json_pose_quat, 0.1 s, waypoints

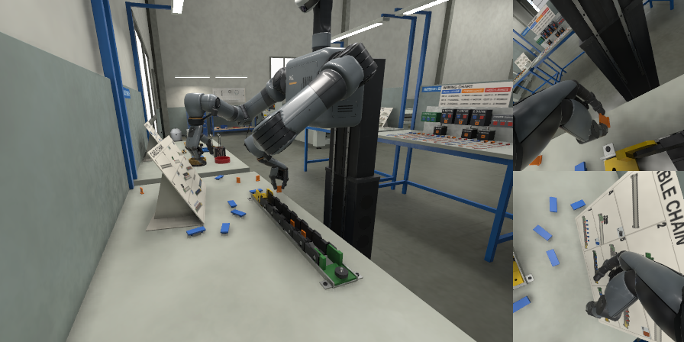R 453 -206 189, -47 -30 -83, 71 43 -56, 25, tips 17 17 123, 26 75 125, 6 44 75, -13 41 66. L 165 -115 49, 1 0 -100, 98 18 1, 7, tips 16 -30 124, 25 -62 125, 6 -45 63, -14 -43 56. Base. Camera 578 838 410, -30 -91 -27, -95 32 -3
{"right": {"position": [0.453, -0.206, 0.189], "rotation": [0.138, -0.469, -0.833, 0.259], "gripper": 0.025, "thumb": [0.017, 0.017, 0.123], "index": [0.026, 0.075, 0.125], "middle": [0.006, 0.044, 0.075], "ring": [-0.013, 0.041, 0.066]}, "left": {"position": [0.165, -0.115, 0.049], "rotation": [0.003, 0.642, 0.767, 0.004], "gripper": 0.007, "thumb": [0.016, -0.030, 0.124], "index": [0.025, -0.062, 0.125], "middle": [0.006, -0.045, 0.063], "ring": [-0.014, -0.043, 0.056]}, "base": [0.000, 0.000, 0.000]}

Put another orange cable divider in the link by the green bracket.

{"right": {"rotation": [0.137, -0.465, -0.835, 0.259], "middle": [0.006, 0.044, 0.074], "ring": [-0.013, 0.040, 0.066]}, "left": {"position": [0.165, -0.115, 0.097], "rotation": [0.002, 0.642, 0.766, 0.005], "gripper": 0.000, "thumb": [0.018, -0.036, 0.123], "index": [0.024, -0.055, 0.123], "middle": [0.006, -0.044, 0.066], "ring": [-0.014, -0.042, 0.058]}, "base": [0.000, 0.000, -0.001]}
